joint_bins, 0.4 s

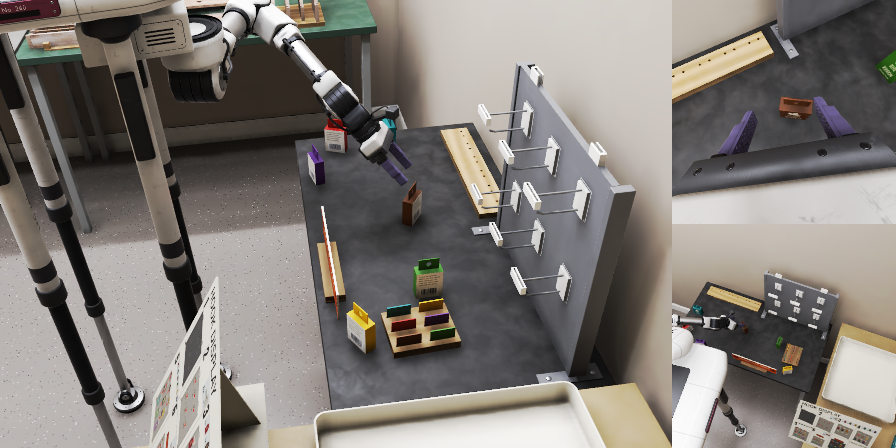R joints -69 94 116 136 -36 -39 110, 673 -64 842, 55 -39 -74, -44 -89 14, 80. Torso joints 653. Base. Camera 211 -1351 1769, 17 76 -62, 97 -26 -5

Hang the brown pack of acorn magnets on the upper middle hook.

105 113 157 129 184 162 159 186 128 128 128 128
